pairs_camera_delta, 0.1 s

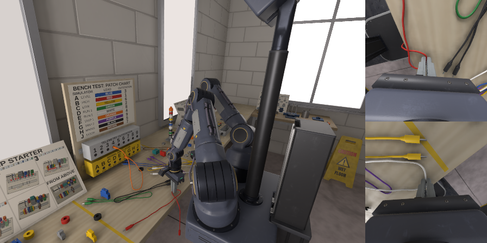R 107 304 1186, -4 95 32, 93 -8 36, 3. L -47 370 968, -4 95 32, -64 -27 72, 3. Base. Camera 679, 4 -95 -32

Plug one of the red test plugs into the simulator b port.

R: position x=+0 y=+0 z=+0 grip=+11 | L: grip=-2 | base forward=+0 left=+0 turn_left=+0.0
